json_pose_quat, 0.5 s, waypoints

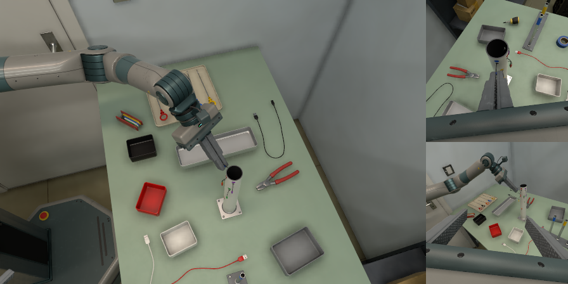R 371 -366 483, 60 69 -41, 62 -72 -31, 128. L 764 -114 273, 33 -49 -81, -83 -55 0, 2. Camera 644 -453 1063, 13 46 -88, 96 -27 0
{"right": {"position": [0.371, -0.366, 0.483], "rotation": [0.307, -0.814, -0.210, -0.446], "gripper": 0.128}, "left": {"position": [0.764, -0.114, 0.273], "rotation": [0.147, 0.838, -0.448, 0.275], "gripper": 0.002}}

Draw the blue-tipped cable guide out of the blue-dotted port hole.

{"right": {"rotation": [0.307, -0.814, -0.211, -0.447]}, "left": {"position": [0.752, -0.086, 0.352], "rotation": [0.129, 0.862, -0.405, 0.277], "gripper": 0.000}}
